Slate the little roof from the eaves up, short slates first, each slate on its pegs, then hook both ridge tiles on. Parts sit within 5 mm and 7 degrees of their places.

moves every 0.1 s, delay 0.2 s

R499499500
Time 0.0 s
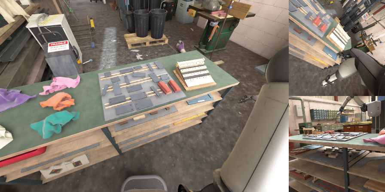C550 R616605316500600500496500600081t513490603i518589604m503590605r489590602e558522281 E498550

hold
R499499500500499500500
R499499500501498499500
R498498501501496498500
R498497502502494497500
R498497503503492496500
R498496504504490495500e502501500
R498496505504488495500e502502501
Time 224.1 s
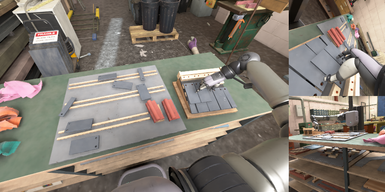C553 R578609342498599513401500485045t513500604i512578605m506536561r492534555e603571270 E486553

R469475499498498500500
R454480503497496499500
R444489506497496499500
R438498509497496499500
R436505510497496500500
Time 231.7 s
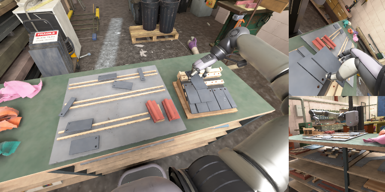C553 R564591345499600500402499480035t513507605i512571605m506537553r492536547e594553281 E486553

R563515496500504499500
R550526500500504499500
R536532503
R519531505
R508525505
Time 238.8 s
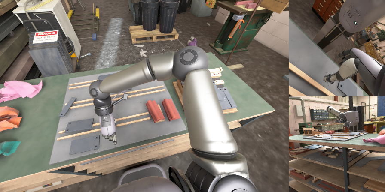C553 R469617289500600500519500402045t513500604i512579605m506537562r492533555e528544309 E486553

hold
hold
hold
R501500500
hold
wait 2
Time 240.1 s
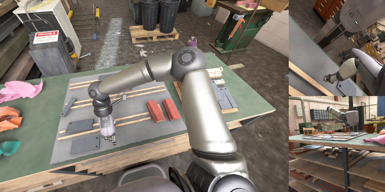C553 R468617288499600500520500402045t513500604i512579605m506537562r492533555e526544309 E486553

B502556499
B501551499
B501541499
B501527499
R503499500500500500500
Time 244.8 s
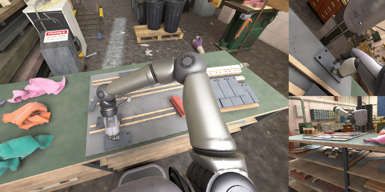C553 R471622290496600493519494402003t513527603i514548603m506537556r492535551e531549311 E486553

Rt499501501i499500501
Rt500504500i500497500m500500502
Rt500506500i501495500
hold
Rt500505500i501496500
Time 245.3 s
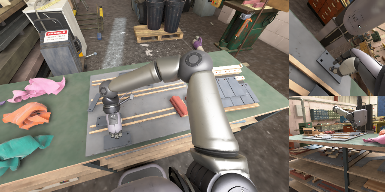C553 R473620291496600493519494402001t513529604i513548605m505537563r492534556e534547311 E486553

Rt500502500i500498500
R499498498501500500500t500489500i499512500
R497495496502500499500t500480500i499521500
R494493491504499498500t500473500i499528500
R490494485505499497500t500475500i499525500
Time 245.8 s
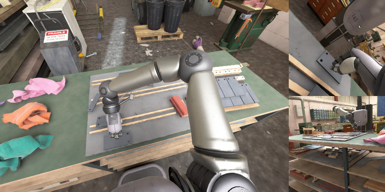C553 R473619291496600494519495402002t513529605i514549606m505536563r492534556e534547311 E486553

R489498484506499497500
R492504488
R496505494
R499504498501500499500
hold
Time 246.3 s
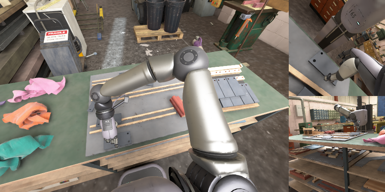C553 R470619286500600500520500402044t513501605i512578606m505536563r492534556e529544309 E486553

R499500499
hold
hold
R500508499
R499516499
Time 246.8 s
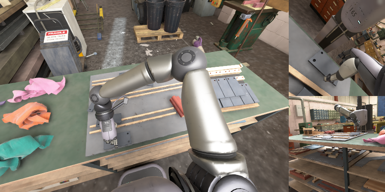C553 R470619286500600501520501402045t513500605i512578606m505536563r492534556e528544309 E486553

R499519499
R499516499
R500510499
R500506499
hold
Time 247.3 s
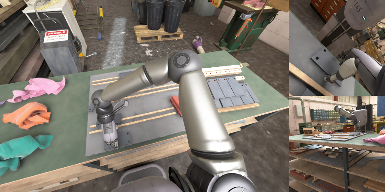C553 R470625286500600501520501402045t513500605i512578606m505536563r492534556e526546310 E486553

hold
R500501500
hold
hold
Rt500503500i500497500
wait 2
Rt500504500i500497500
Ri500496500
Rt500499500
Ri500496500
Ri500496500
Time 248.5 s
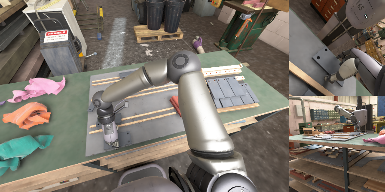C553 R470626286500600501520501402042t512501605i512574605m505536563r492534556e526547310 E486553

Ri500496500
Rt500502500i500498500
Rt500508500i501493500m500500498r500500498
Rt500513500i501489500m500500497
Rt500513500i501488499r500500497
Rt501511500m500500497
Rt501512500i501486499m500500497r500500498
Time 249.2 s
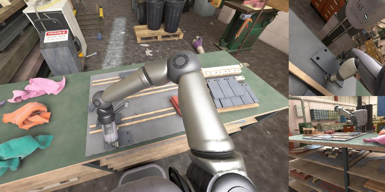C553 R470626286500600501520501402039t512503605i512572605m505536561r492534554e526547310 E486553

Rt501511500r500500498
Rm500500497r500500498
hold
Rm500500497r500500498
hold
hold
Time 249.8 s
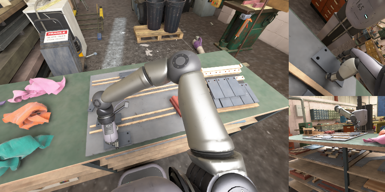C553 R470626286500600501520501402036t512505605i512572605m505537555r492534550e526547310 E486553

R499499500m500501498r500501498
R499498500
R499494500
R500491500
R500487500r499501499
R500487499
R500489499
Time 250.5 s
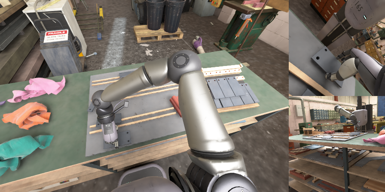C553 R470625286500600501520501402037t513505605i513571605m505538553r492535548e526547310 E486553

hold
hold
hold
hold
R501496500500502500500
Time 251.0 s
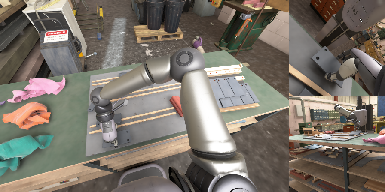C553 R470621286500600501520501402037t513505605i513571605m505538553r491536547e527545309 E486553

R502493501500505500500
R505490503500510500500
R509489505500514500500
R513490508500518500500t499511499i501488499r500501500
R515491509500521500500
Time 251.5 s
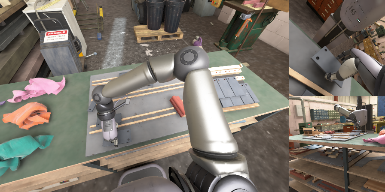C553 R471619286500600501513501401037t513505605i513571605m505538553r491536547e530544309 E486553

R516492510500523500500
R517492509500524500500
R518493509500525500500
R518493510500525499500
R519494510500525499500
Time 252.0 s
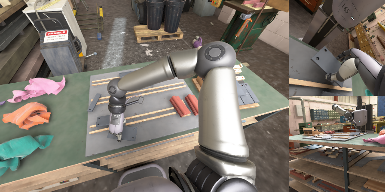C553 R477616290500600500482501402037t512505604i513570605m505538553r491537547e542540308 E486553

R520494511500524499500
R522494511500524500500
R523494512500524500500t501512500
R524494512500524500500
R525494513500524499500
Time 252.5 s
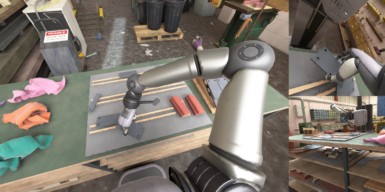C553 R486614295501600500449501414037t512505604i513570605m505538553r491537547e557538303 E486553

R526494514500524499500
R527494514500524499500
R528494514500524500500
R529494514500524500500
R530494514500524500500
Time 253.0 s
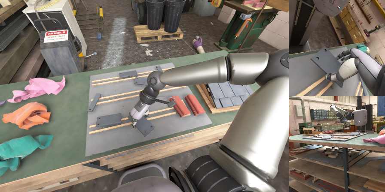C553 R497612301501600500422501437037t512505604i513570605m505538553r491537547e573537294 E486553

R531495515500524499500
R532495515500524499500
R532495515500524499500e531516469
R530495513500521500500e527517471
R526495511499518500500e525522475
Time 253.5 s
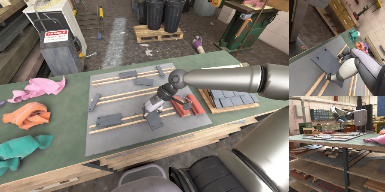C553 R510610308501600499405501468037t512505604i513570605m505538553r491537547e587539282 E486553

R523496510499515500500e531552480
R525496511500517499500t502512500
R530496514500520499500
R534495516500523499500e513597481
R536495517500525499500e505575478
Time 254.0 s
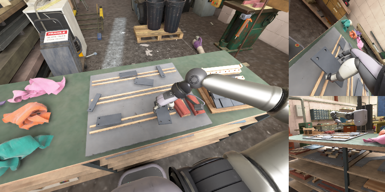C553 R522608312500600498400500493037t513505605i513570605m505538553r491537547e600556272 E486553

R538495516500525499500e501549477
R540496516500525499500e501530476
R540495516500524499500e502517478
R540495516500524499500e502512479
R539495516500524500500e501511482
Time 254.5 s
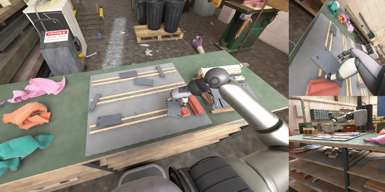C553 R537607319500600498404500528037t513505605i513570605m505538553r491537547e603586263 E486553

R539495515500524500500e500512483
R539495515500523500500e499512487
R539495515499523499500e499510490
R539495515500523500500
R539495515500524500500
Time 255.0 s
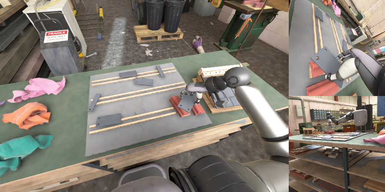C553 R555605327498600498421500561037t513505605i513570605m505538553r491537547e603592255 E486553

R539496514500524500500
R538496514500524499500
R538496514500524499500
R538496514500524500500t499512500
R538495513500524500500
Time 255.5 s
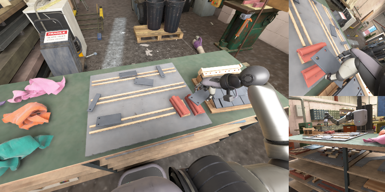C553 R570603332498600498444500583037t513505605i513570605m505538553r491537547e603594252 E486553

R538495513500524500500e500500501
R537496513500524500500
R537496512500524500500
R536496512500523500500
R536496511500523499500
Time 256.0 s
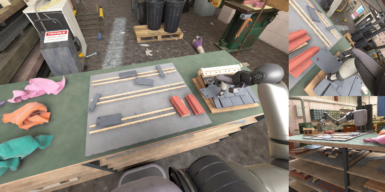C553 R586602338496600498475501597037t512505605i513570605m505538553r491537547e603594252 E486553

R535496511500524499500
R534497511500524500500
R533497510500524500500
R533497510501524500500
R532497509501524500500
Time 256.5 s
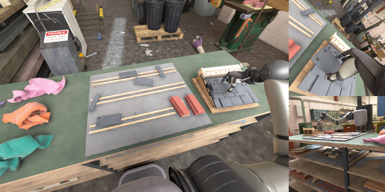C553 R603601343495600500513501599037t512505605i513570605m505538553r491537547e604590253 E486553

R531497509501525500500
R530498508500525500500
R529498508500525500500t502512499
R528498508500524500500
R526498507500523499500
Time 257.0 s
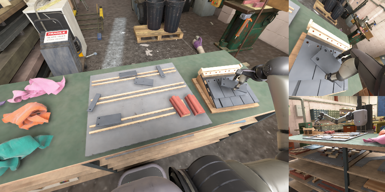C553 R615600346495600502544501590037t512505605i513570605m505538553r491537547e604587255 E486553

R519498505500518499500
hold
hold
R500499500
hold
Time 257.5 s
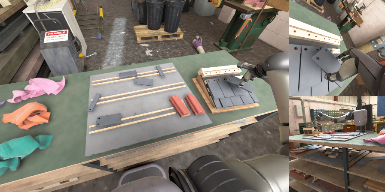C553 R624600349496600503566500575037t513505604i513570605m505538553r491537547e605582259 E486553

hold
R507499502500508500500t500512500
R514499503500516500500
R520499505500522500500
R521499505501524500500
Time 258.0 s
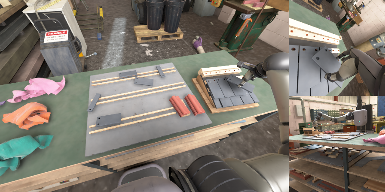C553 R625600349496600503569501573037t513505604i513570605m505538553r491537547e605582259 E486553

R521499505501524500500
R520500504501525500500
R520500505500525500500
R519501505500524500500
R518502504500522500500
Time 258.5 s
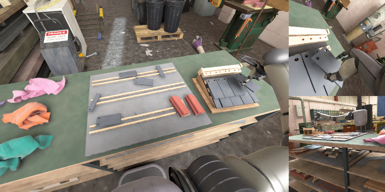C553 R634601351497600505589501545037t513505605i513570605m505538553r491537547e604576265 E486553

R516503504501519499500
R512505503501515499500
R508506503500510499500
R504505502
R502502501500502500500
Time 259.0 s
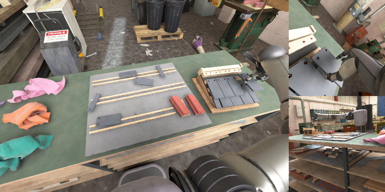C553 R642603353498600506598500518037t513505605i513570605m505538553r491537547e602568272 E486553

R500500499
hold
hold
Rt499512500
hold
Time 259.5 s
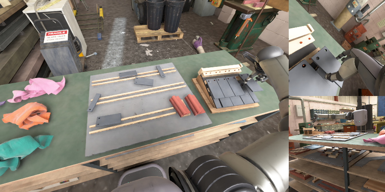C553 R643604354499600506599501515037t513505605i513570605m505538553r491537547e601567274 E486553

hold
R498498500
hold
hold
hold
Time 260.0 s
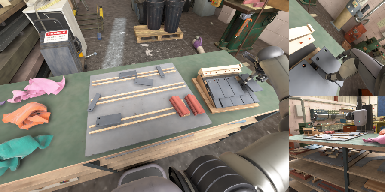C553 R642604354499600506599501515037t512505605i513570605m505538553r491537547e601567273 E486553

R499502502502501502500
R499505504504501503500
R498508505504501503500
R499509504
R498509503
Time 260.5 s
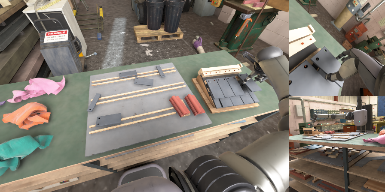C553 R642605355497600508599502514037t512505605i513570605m505538553r491537547e601567274 E486553

R498508502
R498506501
R498504500t502512499
R498502500
R498501500
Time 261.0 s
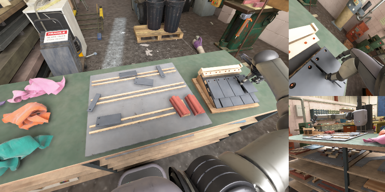C553 R642609356496599510599503514037t512505605i513570605m505538553r491537547e600567274 E486553

hold
hold
hold
Rt500509500i501491499
Rt500503500i500497500
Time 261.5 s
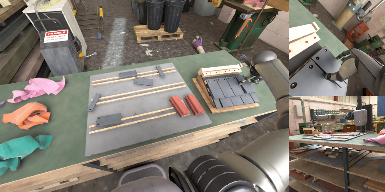C553 R642610356496599510599503514037t513505604i513570605m505538553r491537547e600567275 E486553

Rt500499500i500501500
Rt500498500i500502500
Rt500497500i500503500
Rt500495500i500507500m500500501r500499501
R499499499t500497500m500499505r500499504
Rm500500505
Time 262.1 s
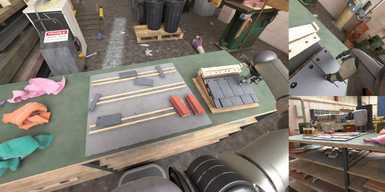C553 R642610356496599510599503514041t513502604i513573605m505538553r491537547e600567275 E486553

Rm500500505r500499504
Rm500500505r500499504
R499498499r501499504
R499496499m500500503r501499503
R499493498m500500502
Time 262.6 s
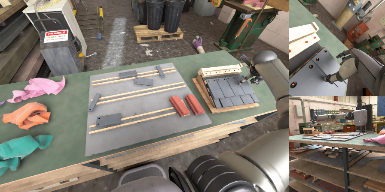C553 R642610356496599510599503514046t513500604i513579605m505537560r491535553e600567275 E486553

R499487496
R500482495r500500501
R500479495
R500480495
R499486497
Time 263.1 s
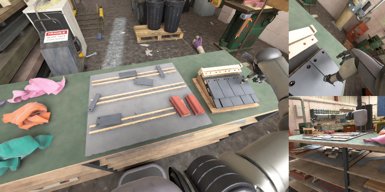C553 R642605355496599510599503514046t513500604i513579605m505537562r492534555e601567274 E486553

R499492498
hold
hold
R499499499
hold
R496498499t500509500i500491500
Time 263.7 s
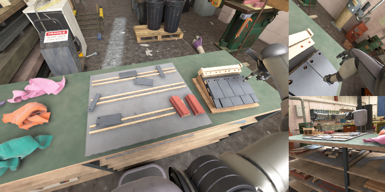C553 R642601354496599510599503514046t513500604i513579605m505537562r492534556e601567273 E486553

R490496500t500513500i500488500
R479495501i500488500
R466495502t500510500i500488500
R452497502t500509500i500490500
R439499502t500509500i500495500
R429501501t500498500i500498500
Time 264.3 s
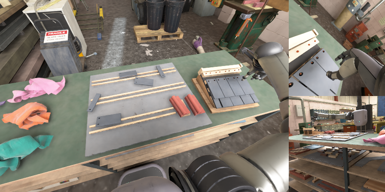C553 R635600355496599510599503514024t513513604i513563605m505537562r492534556e601567273 E486553

R422503499500500500500t500503500i500492499m500500499r500500499
R418504497t500499500i500499500m500499500r499500500
R417505495t500506499i500495499m500500499r500500499
R417505493t500503500i500502500m500500501r500500501
R417505492500499501500
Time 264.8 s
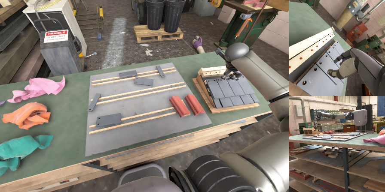C553 R605601355496599510599502514016t513518604i513556605m505536562r492534555e601566273 E486553

R417506490499497501500
R418506489499495501500
R418506487499491501500r500500499
R418506486499488502500
R419507485498484502500
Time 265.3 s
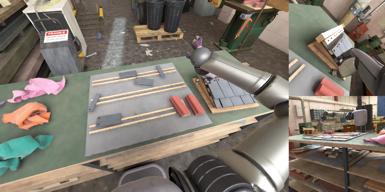C553 R571604352496599510598502517014t513521604i513558605m505537563r492534556e596558281 E486553

R420507484497481502500e470482527
R421507483497479502500e467484527
R421507482497478502500e466486526
R421507481497477502500e461486526
R422506480497476502500e457488525
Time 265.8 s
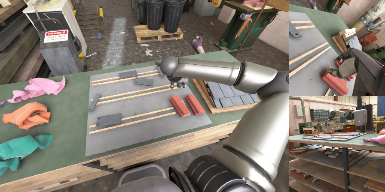C553 R538607346492600506591505541014t513521605i513558605m505537563r492534555e584550293 E486553

R423506478496476502500e455489523
R423506477496475502500e452491521
R424507475496475501500e449494520
R424507474497475501500e447495517
R425508473497474501500e446497514
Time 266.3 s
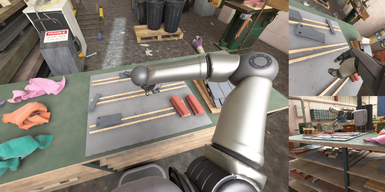C553 R505610337490599497572509569014t513521605i513558605m505537563r492534555e566544303 E486553

R426507472496473500500e446502512
R428507471496472500500
R429508470496470500500
R432508470496469499500e450506502
R435508469496467499500e453508500
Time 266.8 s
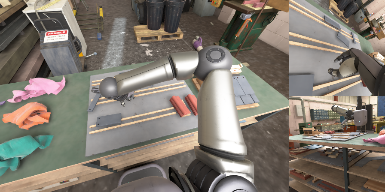C553 R475613326493599488541514590014t513521605i513558605m505537563r492534555e543544309 E486553

R441507470496467498500e458510499
R449508472497469499500e464510498
R459507476497475499500e471509497
R470507482498482499500e478508497
R481505487499488499500
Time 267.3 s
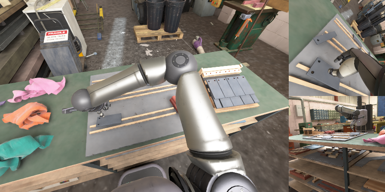C553 R450617313502598481497519598014t513521605i513558605m505537563r492534555e524547309 E486553

hold
R496501497
R499500499
hold
hold
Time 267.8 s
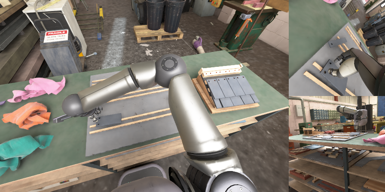C553 R444618309506598481484520597014t513521605i513558605m505537563r492534555e517549308 E486553

hold
hold
R501500500
R502500500
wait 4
R505496499t500491500i500509500
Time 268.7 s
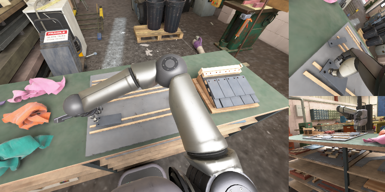C553 R444618309506598481484520597014t513521605i513558605m505537563r492534555e517549309 E486553

R512494499501500501500t500483500i500517500
R525492499t500481500i500519500
R534494498502500501500e533493505
R532499499502500501500e530495504
R524504499e522498503
R512505499e511500502
